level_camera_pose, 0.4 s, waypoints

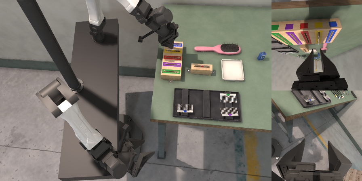R -40 1024 323, 76 61 22, 54 -40 -74, 75. L 89 989 819, 68 73 -6, 8 0 100, 22. Camera 1085, -7 86 50, 100 9 0
R490756331576561522554460426075 L522747455568573494508500600022

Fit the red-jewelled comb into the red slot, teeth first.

L550751431571571494508500600022
